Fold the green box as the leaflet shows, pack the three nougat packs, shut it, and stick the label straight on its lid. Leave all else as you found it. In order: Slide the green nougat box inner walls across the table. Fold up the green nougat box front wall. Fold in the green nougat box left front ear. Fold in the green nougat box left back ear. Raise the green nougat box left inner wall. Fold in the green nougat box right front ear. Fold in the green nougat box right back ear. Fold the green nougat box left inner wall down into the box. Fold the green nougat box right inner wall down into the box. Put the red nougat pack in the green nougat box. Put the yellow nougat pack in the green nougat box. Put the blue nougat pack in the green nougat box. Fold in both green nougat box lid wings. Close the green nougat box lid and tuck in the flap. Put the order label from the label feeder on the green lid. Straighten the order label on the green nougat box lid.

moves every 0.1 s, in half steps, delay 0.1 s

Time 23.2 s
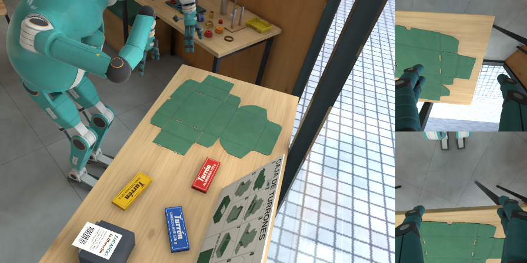C545 R467711561505600500534498594126t500428646i512571647m488571647e445672491 L517694587525596489534502594125t500572646i512429647m488429647e482653663

R563512416499504486500t500502499i500497499m500497499 L551530467492502496500t500492500i500511500m500511500
R563512416499504486500t500500498i500498499m500498499 L552530469492502496500t500494500i500511500m500511500
R563512416500504484500t500497497i500501498m500501498 L551530467492502493500t500495500i500511500m500511500
R563512416500506484500t500500499i500501500m500501500 L551530467492502493500t500494500i500504500m500504500
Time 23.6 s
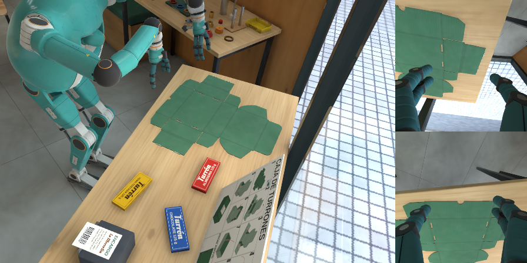C545 R481714542516599499536495593112t500435647i512564648m488564648e438668477 L528701579528595483535506593098t500559646i512444647m488444647e484658657

R562512417500506484500t500514503i500489502m500489502 L551528467491502495500t500493500i500504500m500504500
R563512416500504484500t500502500i500498500m500498500 L551528467491502495500t500498500i500501500m500501500
R563512416499504486500t500507501i500495501m500495501 L551528467492502493500t500497501i500507500m500507500
R563512416499504486500t500494498i500505498m500505498 L551530467493502495500t500500499i500501500m500501500
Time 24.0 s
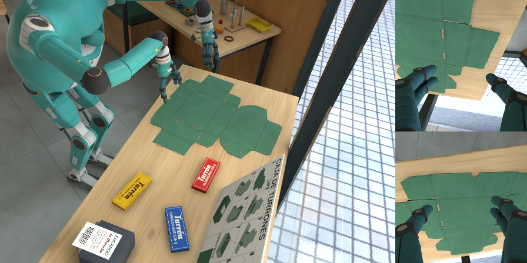C545 R495716524527596499539490592101t500441648i512559648m488559648e432669468 L539707572531592477537511592085t500553646i512450647m488450647e486663650

R562514417500504484500t500504500i500497500m500497500 L551530467493502495500t500497500i500502500m500502500
R562514417499506483500t500495499i500503499m500503499 L551530467492502493500t500486499i500509500m500509500
R562512417499506483500i500502499m500502499 L551530467492502493500t500497500i500499500m500499500
R563512419500504484500t500495499 L549530468492502493500
